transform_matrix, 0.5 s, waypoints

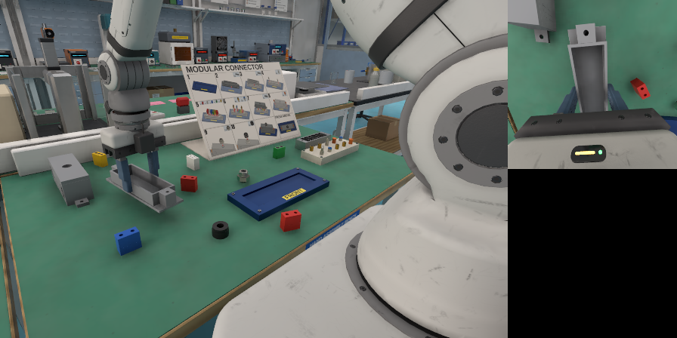R 581 97 60, 0 0 -100, 19 -98 0, 53. Base. Camera 26 275 346, 67 -61 -42, -66 -75 4
matrix: 0.982 0.187 0.000 0.581 0.187 -0.982 -0.004 0.097 -0.001 0.004 -1.000 0.060; gripper: 0.053
base: 0.000 0.000 0.000

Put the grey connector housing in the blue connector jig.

matrix: 0.813 0.582 0.004 0.534 0.582 -0.813 0.000 0.008 0.003 0.002 -1.000 0.096; gripper: 0.043
